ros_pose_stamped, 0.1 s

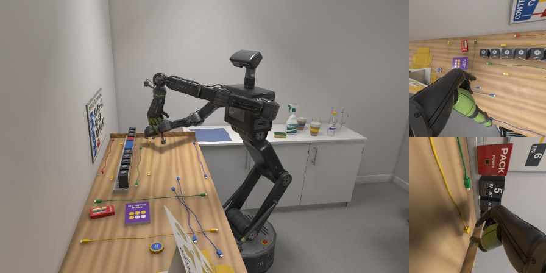R 494 -485 38, -21 -75 -63, 95 -30 4, 13, tips 15 27 125, 15 67 125, 6 44 74, -10 40 66, -22 39 60. L 604 64 325, -44 -19 -87, -80 -35 49, 71, tips 15 12 123, 15 -105 124, 6 -44 75, -10 -40 67, -21 -39 60. Base. Camera 1060 1402 781, -44 -83 -35, -89 46 3
right_pose: {position: {x: 0.4936, y: -0.4853, z: 0.0385}, orientation: {x: 0.734, y: 0.527, z: -0.334, w: 0.268}}
right_gripper: {position: 0.0135}
right_thumb: {thumb_x: 0.0147, thumb_y: 0.0266, thumb_z: 0.1246}
right_index: {index_x: 0.0153, index_y: 0.0666, index_z: 0.1251}
right_middle: {middle_x: 0.0064, middle_y: 0.0436, middle_z: 0.0742}
right_ring: {ring_x: -0.0099, ring_y: 0.0402, ring_z: 0.0662}
right_little: {little_x: -0.0216, little_y: 0.0393, little_z: 0.0600}
left_pose: {position: {x: 0.6041, y: 0.0637, z: 0.3246}, orientation: {x: 0.809, y: -0.531, z: -0.137, w: 0.210}}
left_gripper: {position: 0.0715}
left_thumb: {thumb_x: 0.0149, thumb_y: 0.0124, thumb_z: 0.1229}
left_index: {index_x: 0.0149, index_y: -0.1045, index_z: 0.1241}
left_middle: {middle_x: 0.0062, middle_y: -0.0435, middle_z: 0.0746}
left_ring: {ring_x: -0.0099, ring_y: -0.0398, ring_z: 0.0665}
left_little: {little_x: -0.0211, little_y: -0.0394, little_z: 0.0595}
base: {forward: 0.0000, left: 0.0000, turn_left: 0.000}

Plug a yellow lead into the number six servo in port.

right_pose: {position: {x: 0.4954, y: -0.4889, z: 0.0259}, orientation: {x: 0.735, y: 0.523, z: -0.335, w: 0.271}}
right_gripper: {position: 0.0136}
right_thumb: {thumb_x: 0.0146, thumb_y: 0.0268, thumb_z: 0.1246}
right_index: {index_x: 0.0145, index_y: 0.0666, index_z: 0.1256}
right_middle: {middle_x: 0.0062, middle_y: 0.0436, middle_z: 0.0735}
right_ring: {ring_x: -0.0099, ring_y: 0.0404, ring_z: 0.0664}
right_little: {little_x: -0.0214, little_y: 0.0393, little_z: 0.0601}
left_pose: {position: {x: 0.6041, y: 0.0636, z: 0.3246}, orientation: {x: 0.809, y: -0.531, z: -0.137, w: 0.210}}
left_gripper: {position: 0.0710}
left_thumb: {thumb_x: 0.0148, thumb_y: 0.0119, thumb_z: 0.1223}
left_index: {index_x: 0.0148, index_y: -0.1060, index_z: 0.1235}
left_middle: {middle_x: 0.0062, middle_y: -0.0435, middle_z: 0.0745}
left_ring: {ring_x: -0.0099, ring_y: -0.0398, ring_z: 0.0663}
left_little: {little_x: -0.0208, little_y: -0.0395, little_z: 0.0596}
base: {forward: 0.0000, left: -0.0001, turn_left: 0.000}
